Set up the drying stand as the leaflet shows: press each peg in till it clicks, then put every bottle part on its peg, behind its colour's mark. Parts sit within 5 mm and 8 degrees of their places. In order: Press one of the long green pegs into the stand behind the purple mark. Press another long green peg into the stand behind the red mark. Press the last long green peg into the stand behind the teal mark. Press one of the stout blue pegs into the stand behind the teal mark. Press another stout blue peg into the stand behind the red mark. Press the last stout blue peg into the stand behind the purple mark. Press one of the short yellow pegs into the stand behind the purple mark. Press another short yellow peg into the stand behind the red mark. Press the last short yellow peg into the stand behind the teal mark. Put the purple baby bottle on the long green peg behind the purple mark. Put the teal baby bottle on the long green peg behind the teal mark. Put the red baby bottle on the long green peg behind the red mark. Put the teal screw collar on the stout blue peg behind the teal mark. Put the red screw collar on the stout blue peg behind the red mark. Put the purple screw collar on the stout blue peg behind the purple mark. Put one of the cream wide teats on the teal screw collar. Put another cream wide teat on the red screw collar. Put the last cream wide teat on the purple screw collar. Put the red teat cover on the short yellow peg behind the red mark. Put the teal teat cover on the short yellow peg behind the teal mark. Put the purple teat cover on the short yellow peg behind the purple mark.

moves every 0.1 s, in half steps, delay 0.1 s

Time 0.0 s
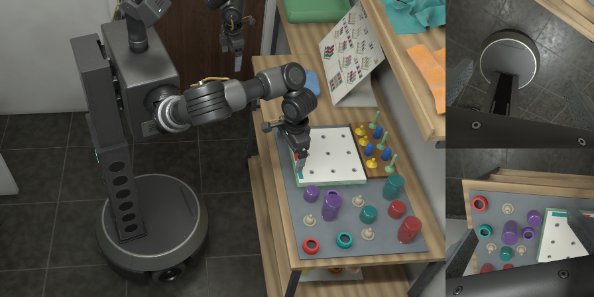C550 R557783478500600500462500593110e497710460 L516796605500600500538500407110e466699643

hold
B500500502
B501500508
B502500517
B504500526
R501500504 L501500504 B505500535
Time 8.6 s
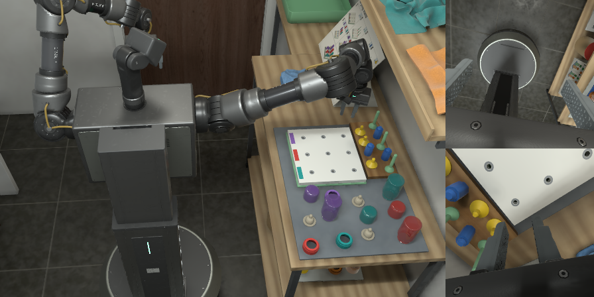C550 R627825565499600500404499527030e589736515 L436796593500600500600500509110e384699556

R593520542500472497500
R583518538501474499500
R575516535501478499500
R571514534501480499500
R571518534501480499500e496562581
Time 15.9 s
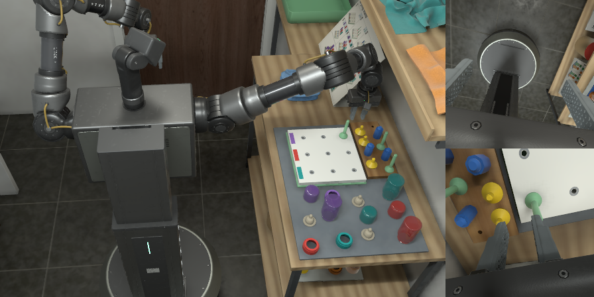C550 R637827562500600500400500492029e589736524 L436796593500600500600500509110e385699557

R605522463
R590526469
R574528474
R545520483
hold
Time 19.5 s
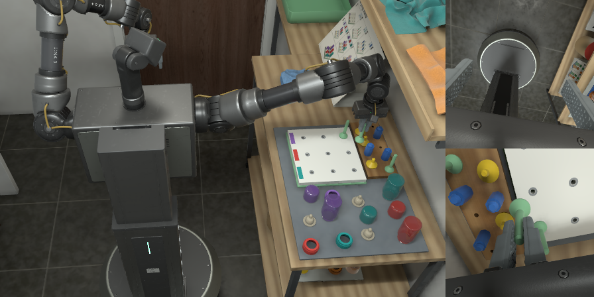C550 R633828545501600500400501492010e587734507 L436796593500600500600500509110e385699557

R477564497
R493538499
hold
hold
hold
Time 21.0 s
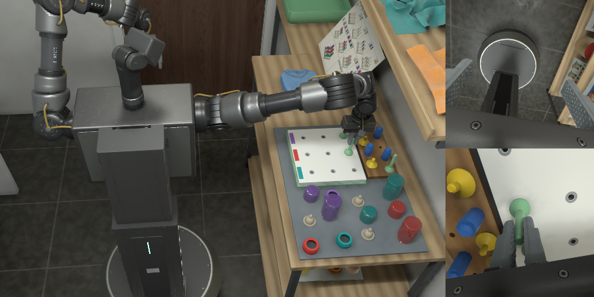C550 R630842544500600500400500493010e591741505 L435796593500600500600500509110e385699557

R500500500
R500498500
hold
hold
hold
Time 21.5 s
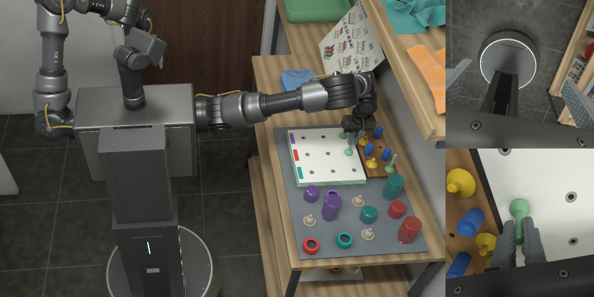C550 R630842544500600500400500492010e590741505 L436796593500600500600500509110e385699557

hold
R500498500500500500519
hold
hold
hold
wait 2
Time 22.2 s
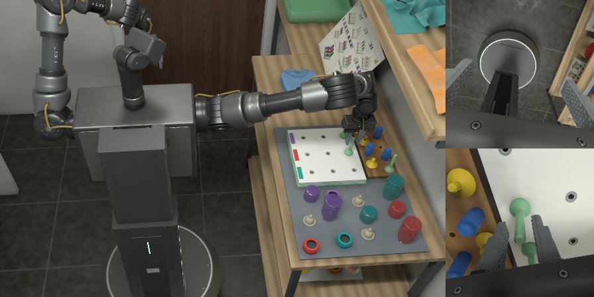C550 R630842544500600500400500492029e590741505 L436796593500600500600500509110e385699557

R500482500
R501450499
R514430492
R538430479
R564454465
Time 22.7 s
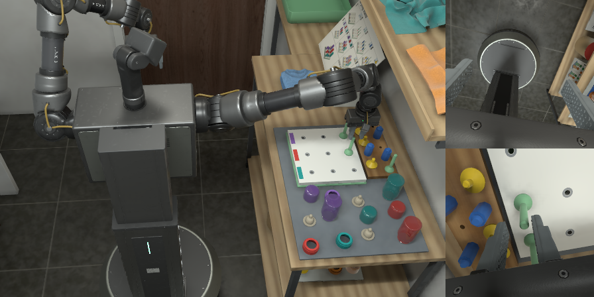C550 R633830542500600500400500492029e588735506 L436796593500600500600500509110e385699557

R588484452
R602508446
R605518443
R598522448
R581528456
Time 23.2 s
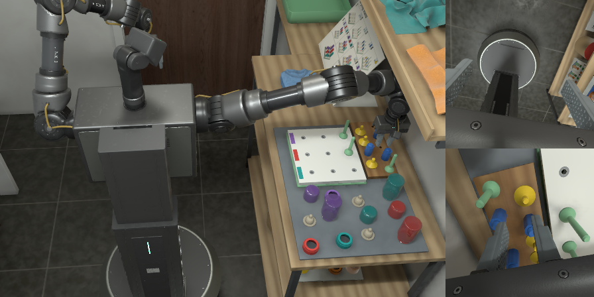C550 R655830531499600500400499492029e592741514 L436796593500600500600500509110e384699557

R555526470
R525514486
hold
R499498499
R499500499500500500500
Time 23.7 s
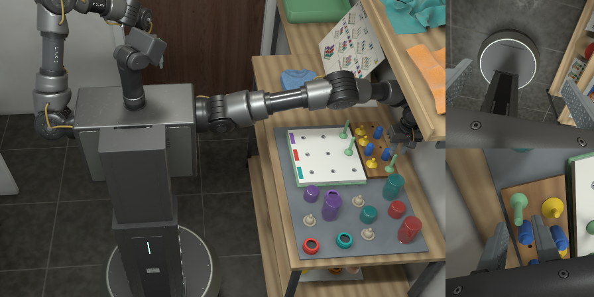C550 R665834526500600500400500492029e596754521 L436796593500600500600500509110e385699557

R500500500
hold
R501504501
R501524501
R503544503
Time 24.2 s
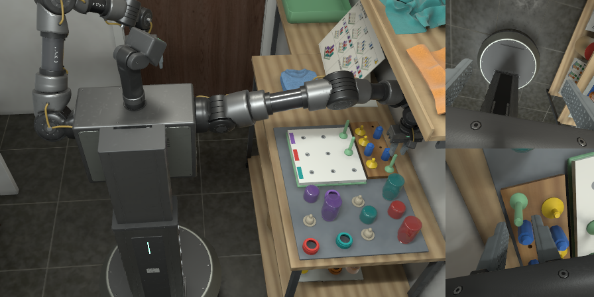C550 R665835526500600500400500492029e596754521 L436796593500600500600500509110e385699557

R503552503
R503546500
R500526500
hold
R499498499
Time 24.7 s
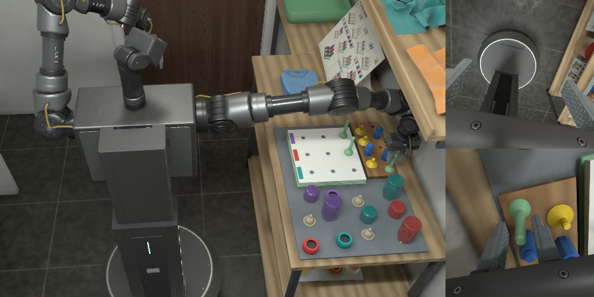C550 R666845526499600500400499492029e598761521 L436796593500600500600500509110e385699557

hold
R500500500
R500500500500500500470
hold
hold
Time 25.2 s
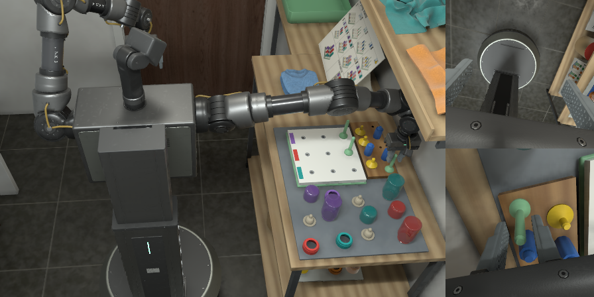C550 R666845526500600500400500492017e598761521 L436796593500600500600500509110e385699557

hold
hold
hold
R500486500
R497458500
R484438499
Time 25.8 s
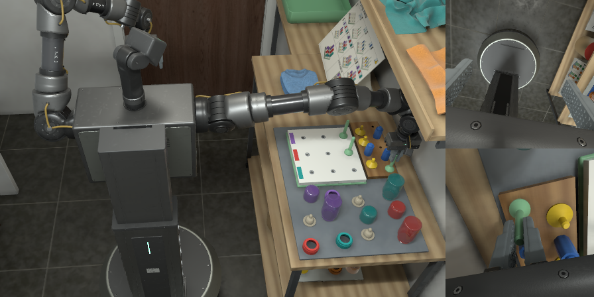C550 R666843526500600500400500492010e598761521 L436796593500600500600500509110e385699557

R463432497
R435446494
R409470492e459414414
R391494490e456428402
R387506489
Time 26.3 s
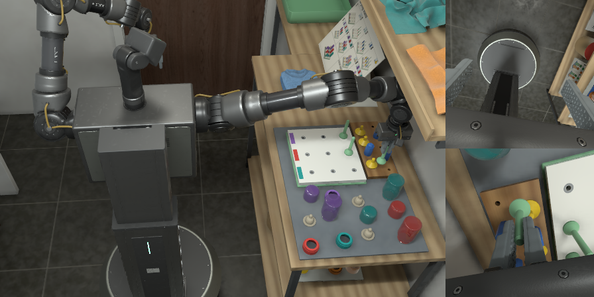C550 R651831525501600500400501492010e592742509 L436796593500600500600500509110e385699557

R398518492
R422532493
R452532497
R479520499
hold
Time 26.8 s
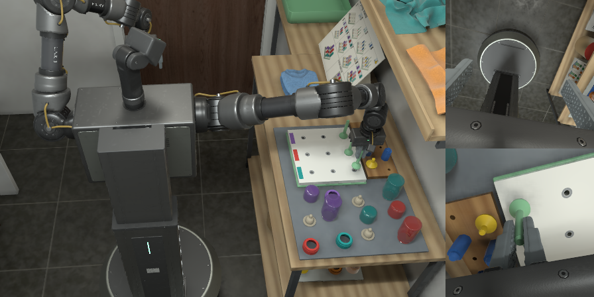C550 R631837523500600500400500492010e585736492 L436796593500600500600500509110e385699557

hold
R499498501
R499500501
R500508500
R503518500
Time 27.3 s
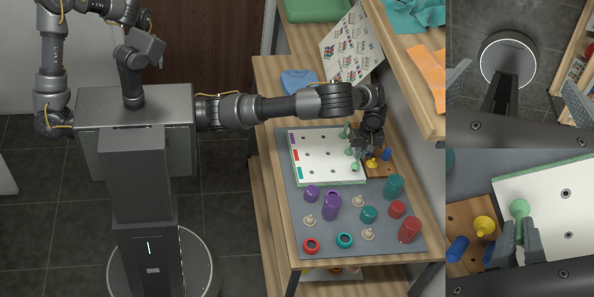C550 R631837523500600500400500492010e585737492 L436796593500600500600500509110e385699557

R503522500
R500522500
R500524500
R500528500
R500524500
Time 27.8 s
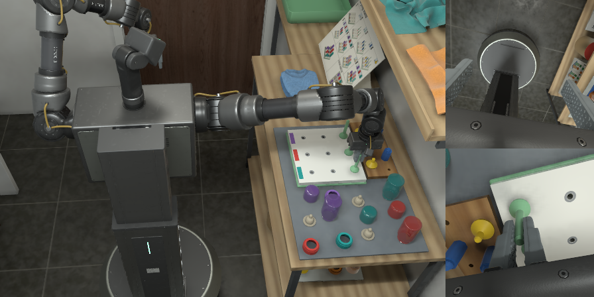C550 R631841523500600500400500492010e586739492 L435796593500600500600500509110e385699557

R501518501
R501506501
R501498501
R500496500
hold
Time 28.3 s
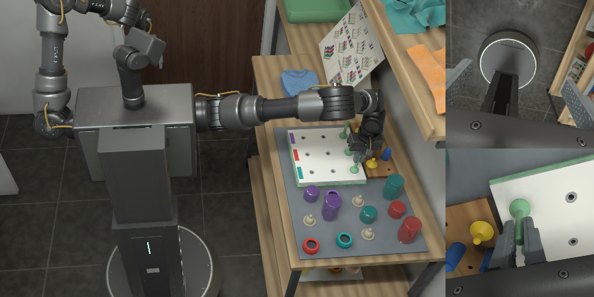C550 R632842523500600500400499492010e587740492 L436796593500600500600500509110e385699557

hold
R500496500501500499535
hold
R500496500500500500500
hold
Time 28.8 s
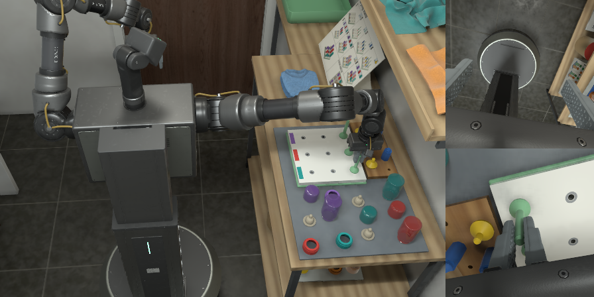C550 R632842523500600500400500492019e587740492 L436796593500600500600500509110e385699557

hold
hold
R500496500
R500468500
R506440503
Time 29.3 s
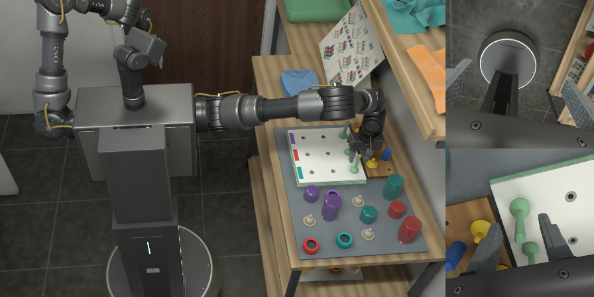C550 R632840523500600500400500492045e586738492 L436796593500600500600500509110e385699557

R523436511
R544452524
R571486537
R591518545
R599538551
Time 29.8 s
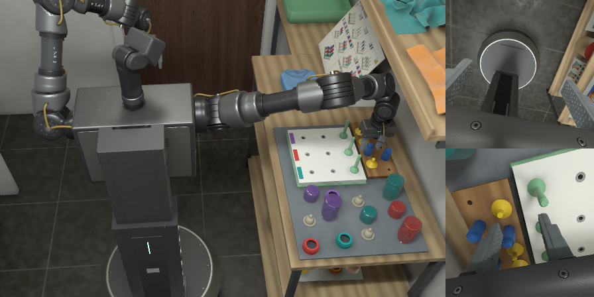C550 R642830529500600500400500492045e587736500 L436796593500600500600500509110e385699557

R596544548
R581546541
R562544531
R537530517
hold
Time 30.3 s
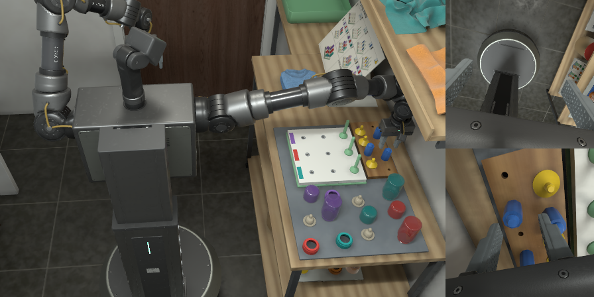C550 R663842539499600500400499492045e597759528 L436796593500600500600500509110e385699557

hold
R499498499
hold
R501514501
R506538503
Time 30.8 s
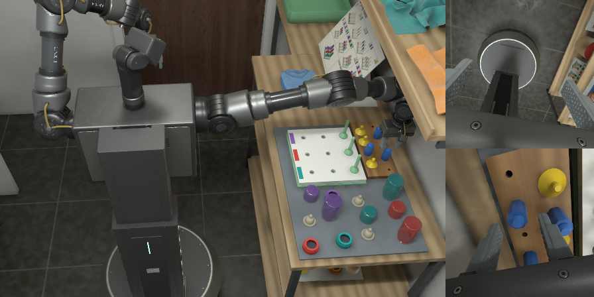C550 R664842539500600500400500492045e598760528 L436796593500600500600500509110e385699557

R506552503
R501552501
R499536501
R500516500
hold
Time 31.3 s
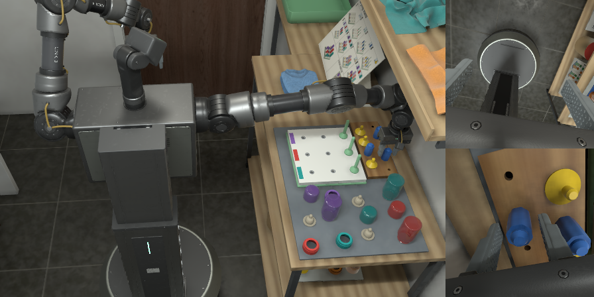C550 R664853540499600500400499492045e599767529 L436796593500600500600500509110e385699557

R500498500
hold
R500500500500500500460
R500500500500500500460
R499500499500500500460
R499498499500500500466
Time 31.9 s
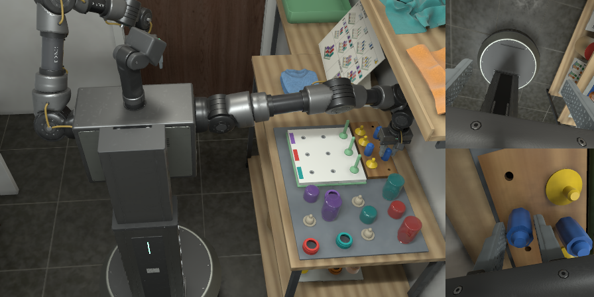C550 R664853540500600500400500492030e599768529 L436796593500600500600500509110e385699557

hold
hold
R500494500
R500470500
R497440500
R492412497
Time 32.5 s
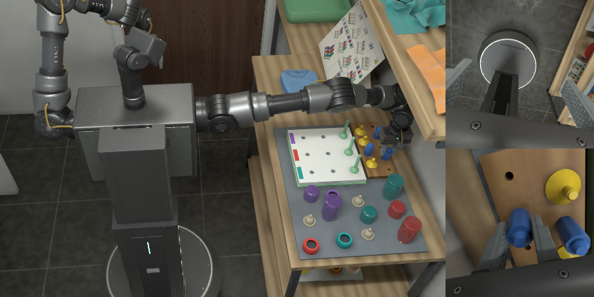C550 R665851540500600500400500492028e599766529 L436796593500600500600500509110e385699557

R479398496
R452404486
R425424476e463394415
R404446463e456402391
R392462461
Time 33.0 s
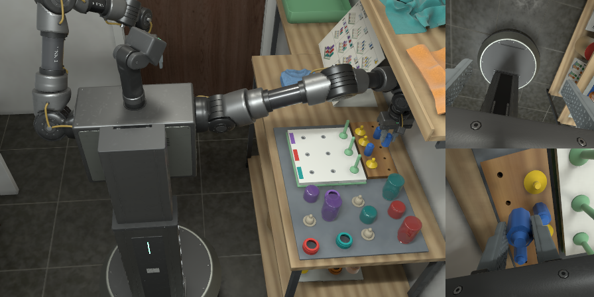C550 R654827536500600500400501492028e591740513 L436796593500600500600500509110e385699557

R388472462
R388476462
R388478462
R390484463
R400506468
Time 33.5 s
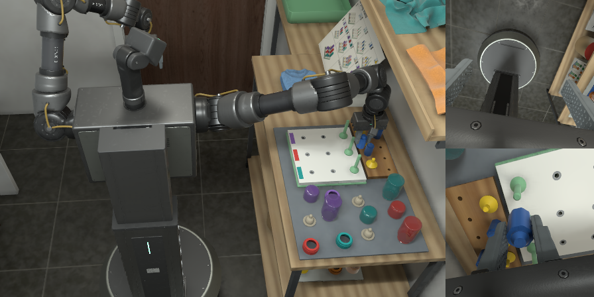C550 R628821527500600500400500492028e580729491 L436796593500600500600500509110e385699557

R418536475
R450574484
R480600494
R497602500
R499586501
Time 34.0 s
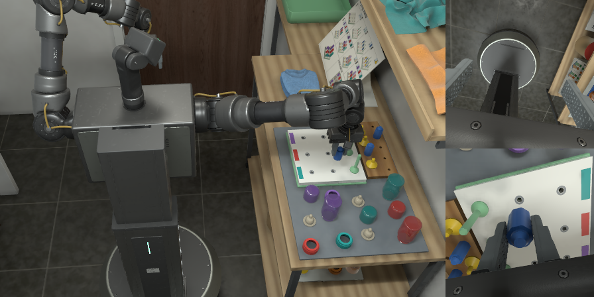C550 R611836521499600500400499492028e579736479 L436796593500600500600500509110e384699557

R497548500
hold
R499500499
hold
R501500501
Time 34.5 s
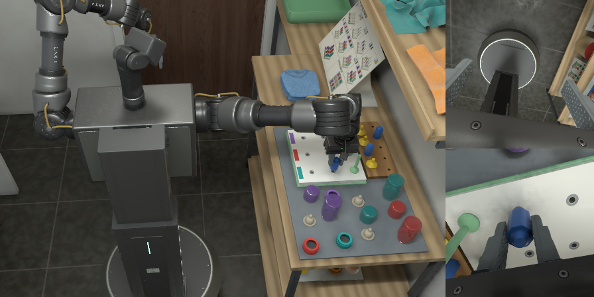C550 R611845521500600500400500492028e581740479 L436796593500600500600500509110e385699557

hold
R500500500
R500508500
R501518501
R503524503
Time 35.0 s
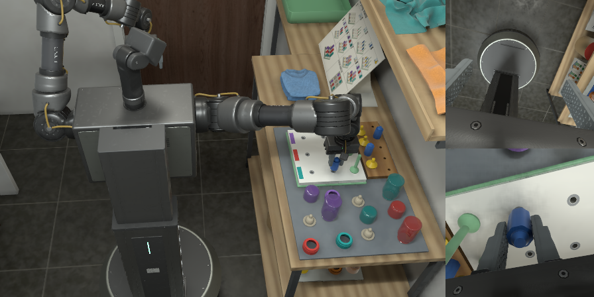C550 R611846522500600500400500492028e582741480 L436796593500600500600500509110e385699557

R503524500
R500524500
R500526500
R500524500
hold
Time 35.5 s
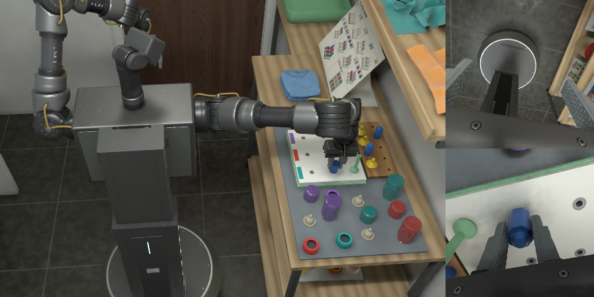C550 R612850522500600500400500492029e584744480 L435796593500600500600500509110e385699557

R501506501
R501498501
R501496501
hold
hold
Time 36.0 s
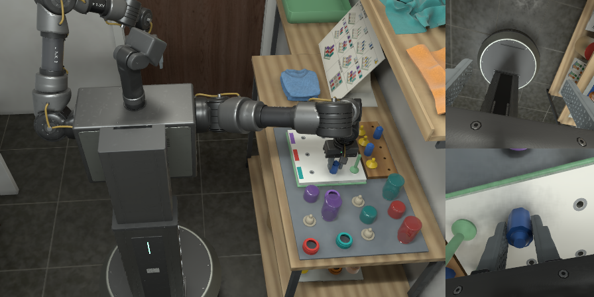C550 R612850522499600500400499492029e584743481 L436796593500600500600500509110e385699557

R500498500500500497517
hold
hold
R500498500
R500494500
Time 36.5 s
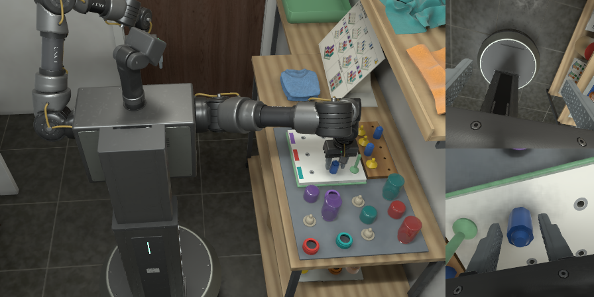C550 R612850522500600500400500492046e584743481 L436796593500600500600500509110e385699557

R500470500
R500440500
R508418506
R520412514
R545428528
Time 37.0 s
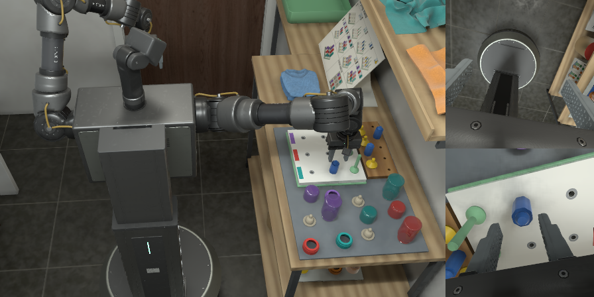C550 R614835523501600500400501492046e579734481 L436796593500600500600500509110e385699557

R569452544
R586478555
R592492561
R592500561
R591506559
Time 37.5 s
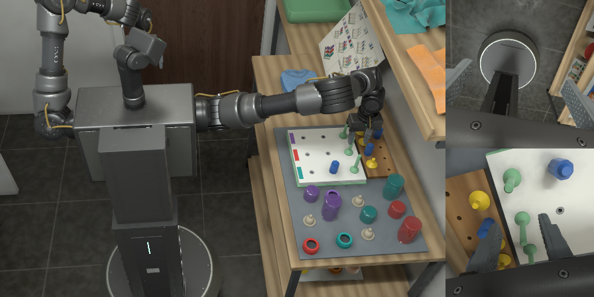C550 R634828536499600500400499492046e587736501 L436796593500600500600500509110e385699557

R583522552
R571542545
R550562530
R525568514
R508546503
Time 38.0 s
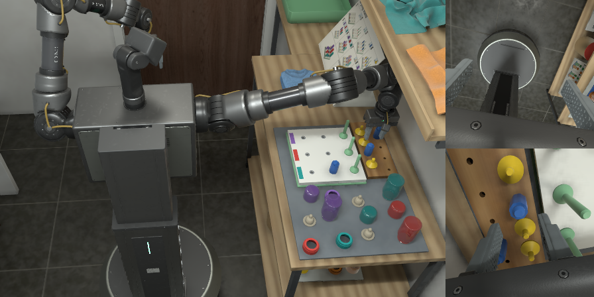C550 R650840546499600500400499492046e595749518 L436796593500600500600500509110e385699557

R500516500
hold
hold
hold
R497526497
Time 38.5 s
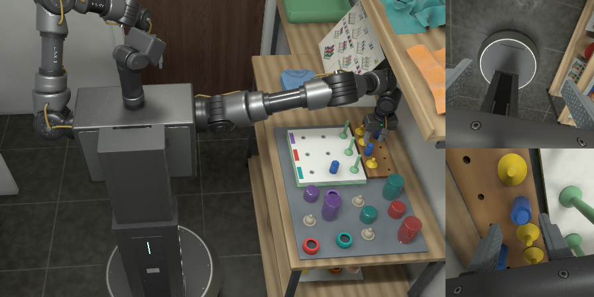C550 R649842546500600500400500492046e595750518 L436796593500600500600500509110e385699557

R494548494
R494556497
R499544499
R499528499
hold
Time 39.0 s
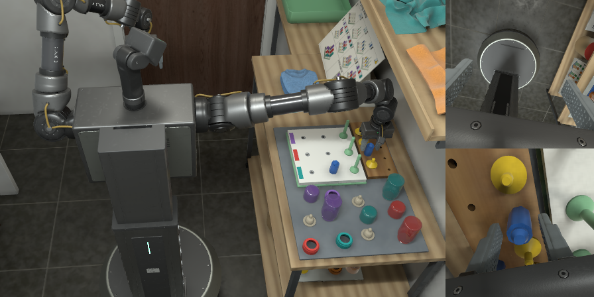C550 R649853545500600500400500492046e597757517 L436796593500600500600500509110e385699557

hold
hold
hold
R499500501500500500460
R499500501500500500460
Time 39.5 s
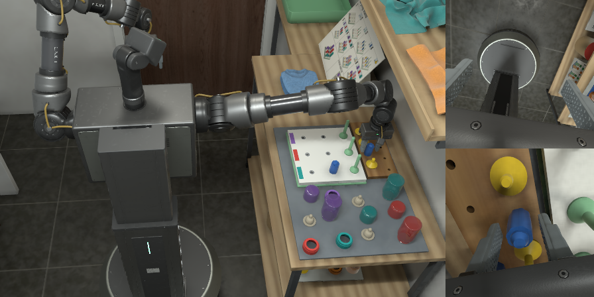C550 R649853545500600500400500492043e597757517 L436796593500600500600500509110e385699557

R500498500500500500460
R500498500500500500470
R500494500
R500472500
R499442499
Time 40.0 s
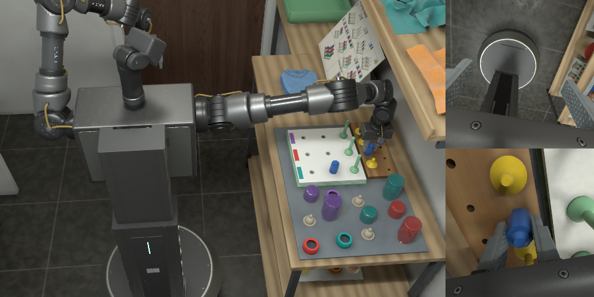C550 R649851545500600500400500492029e597755517 L436796593500600500600500509110e385699557

R499410499
R494394500
R484392499
R465406499
R434432496
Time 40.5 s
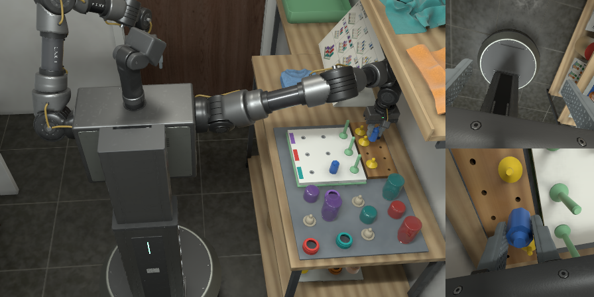C550 R647829545501600500400501492029e593744516 L436796593500600500600500509110e385699557

R405458493
R390480492e465460419
R385496490
R390518492
R401540494
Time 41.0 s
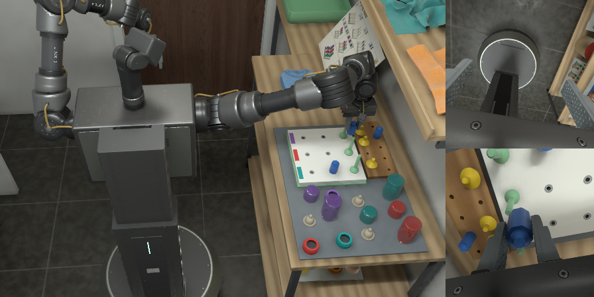C550 R622821543501600500400501492029e584731499 L436796593500600500600500509110e385699557

R432568497
R462592499
R486596503
R496584501
R499548499
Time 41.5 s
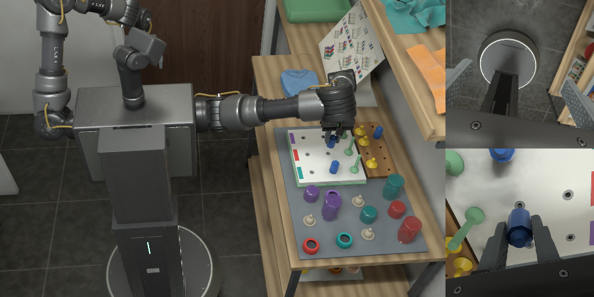C550 R610841543500600500400500492029e587740493 L436796593500600500600500509110e385699557

R499516499
hold
hold
hold
R501508501
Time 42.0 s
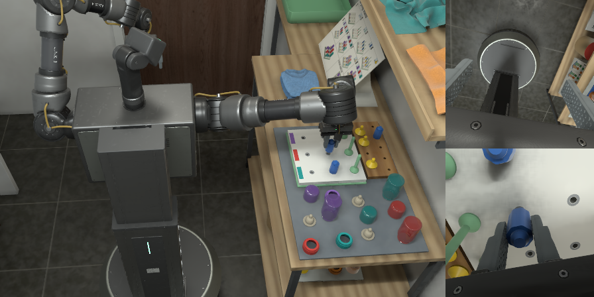C550 R610845543500600500400500492029e589743494 L436796593500600500600500509110e385699557

R500518500
R499522501
R500522500
R499524501
R499526501
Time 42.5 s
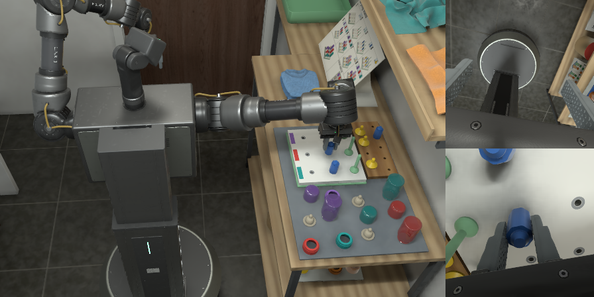C550 R610849543500600500400500492029e590745495 L436796593500600500600500509110e385699557

R500522500
hold
R500506500
R499498501
R499496501
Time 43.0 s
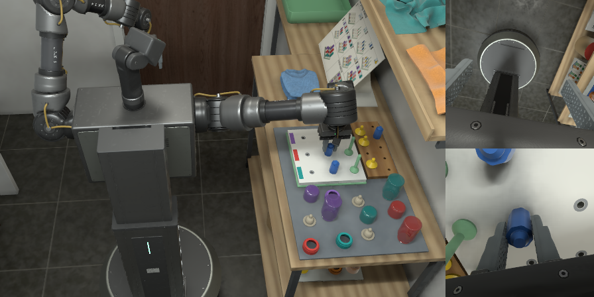C550 R610851543501600500400501492029e591746495 L436796593500600500600500509110e385699557

hold
hold
R499496501501500499517
hold
hold
